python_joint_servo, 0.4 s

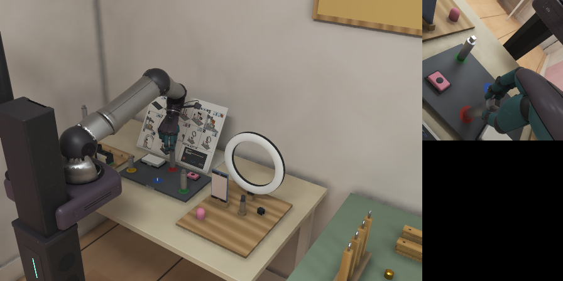R joints 6 71 35 55 147 -100 7, 570 54 867, 0 0 -100, -95 -32 0, 18, tips 15 29 124, 24 62 125, 6 63 125, -10 42 57, -22 41 51. Torso joints 703. Base. Camera -679 -1016 1781, 72 50 -47, 58 -81 2
arm.servo_j([0.098, 1.238, 0.608, 0.962, 2.567, -1.747, 0.117])
arm.gripper.move(0.018)
arm.move_thumb(0.015, 0.029, 0.124)
arm.move_index(0.024, 0.062, 0.125)
arm.move_middle(0.006, 0.063, 0.125)
arm.move_ring(-0.010, 0.042, 0.057)
arm.move_little(-0.022, 0.041, 0.051)
torso.move(0.703)
base.move(0.000, 0.000, 0.000)

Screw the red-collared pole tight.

arm.servo_j([0.098, 1.239, 0.609, 0.962, 2.566, -1.749, 0.115])
arm.gripper.move(0.024)
arm.move_thumb(0.015, 0.026, 0.124)
arm.move_index(0.024, 0.065, 0.125)
arm.move_middle(0.006, 0.067, 0.125)
arm.move_ring(-0.010, 0.042, 0.056)
arm.move_little(-0.022, 0.041, 0.052)
